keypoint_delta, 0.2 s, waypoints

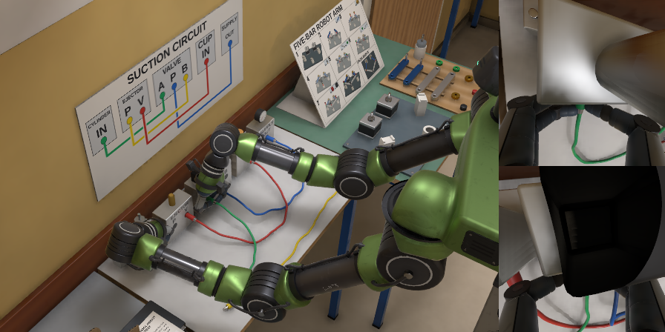R -105 1344 1233, 1 98 20, 62 -16 77, 6, tips 0 -12 128, 12 12 130, -12 11 130. L -234 1343 1050, 5 96 27, 51 -26 82, 6, tips 0 11 127, 12 -12 130, -12 -11 130. Base. Camera 1384, 0 70 72, 100 0 0

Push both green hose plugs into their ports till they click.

R487499510504499504496501495t500518487i500485492m500485492 L487499509496502496502499506t500483487i500515491m500515491 B499500500
